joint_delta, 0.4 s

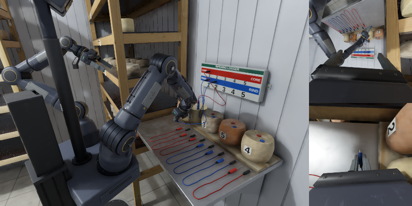R joints -9 43 -19 90 38 47 71, 555 -126 920, 16 54 -83, 97 -23 3, 12. L joints -31 -39 8 113 4 64 -17, 231 103 1292, 52 -63 -58, 77 64 0, 110. Torso joints 519. Base. Camera -213 -681 1404, 67 65 -36, 68 -73 -5

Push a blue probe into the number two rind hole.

R343403435556339393481489 B500500500
